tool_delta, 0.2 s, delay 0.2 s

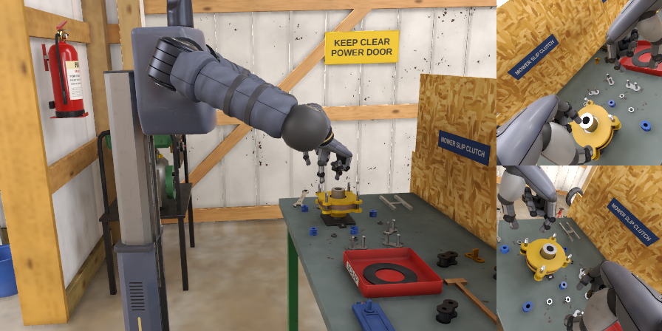R 238 349 1243, -6 100 7, 86 1 52, 29, tips 15 14 124, 15 72 125, 6 43 74, -10 40 66, -21 39 59. L 223 344 1423, 0 99 -10, -95 3 32, 25, tips 15 -19 124, 15 -74 126, 6 -44 74, -10 -40 66, -21 -39 59. Base. Camera 553, -1 24 97, 100 3 0

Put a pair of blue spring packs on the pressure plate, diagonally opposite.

R550491558499491495494t500506500i499502500m500500501r500500501l501500500 L442542537497493534499t500499500i500500500m500500501r500500501l500499500 B500500500
